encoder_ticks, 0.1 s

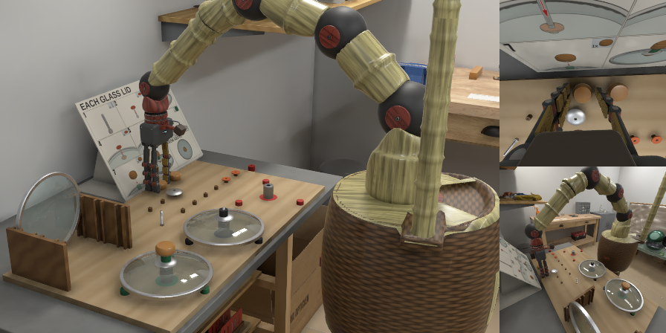R joints 16 48 15 70 0 46 -6, 719 -196 39, -1 0 -100, -17 -99 0, 53. Torso joints 257. Base. Camera -52 1391 772, 28 -89 -37, -95 -30 1
2230,2598,2221,2849,2049,2572,1977,53,257,0,0,2048

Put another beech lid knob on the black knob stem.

2229,2598,2222,2850,2049,2572,1977,33,257,0,0,2048
